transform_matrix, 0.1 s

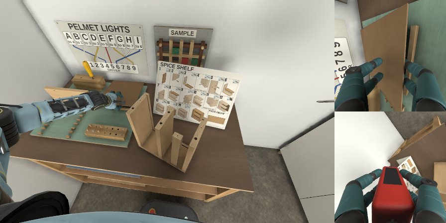R 365 -399 469, 63 0 -78, -60 65 -48, 33, tips 20 -23 130, 19 27 130, -19 24 130, -19 -25 131. L 627 375 59, 67 0 -74, -74 0 -67, 31, tips 19 24 131, 19 -24 131, -19 -24 131, -19 24 131. Base. Head 8 52. Camera 128 10 656, 61 9 -79, 14 -99 0
right matrix: -0.500 -0.596 0.628 0.365 -0.764 0.646 0.005 -0.399 -0.409 -0.477 -0.778 0.469; gripper: 0.033; thumb: 0.020 -0.023 0.130; index: 0.019 0.027 0.130; middle: -0.019 0.024 0.130; ring: -0.019 -0.025 0.131
left matrix: 0.001 -0.741 0.672 0.627 -1.000 0.002 0.003 0.375 -0.003 -0.672 -0.741 0.059; gripper: 0.031; thumb: 0.019 0.024 0.131; index: 0.019 -0.024 0.131; middle: -0.019 -0.024 0.131; ring: -0.019 0.024 0.131
base: 0.000 0.000 0.000
head: 0.139 0.906

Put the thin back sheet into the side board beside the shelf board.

right matrix: -0.500 -0.596 0.629 0.365 -0.763 0.646 0.006 -0.399 -0.409 -0.477 -0.778 0.469; gripper: 0.019; thumb: 0.019 0.015 0.108; index: 0.018 -0.028 0.087; middle: -0.020 -0.028 0.089; ring: -0.020 0.030 0.086
left matrix: 0.001 -0.711 0.703 0.632 -1.000 0.000 0.001 0.373 -0.001 -0.703 -0.711 0.060
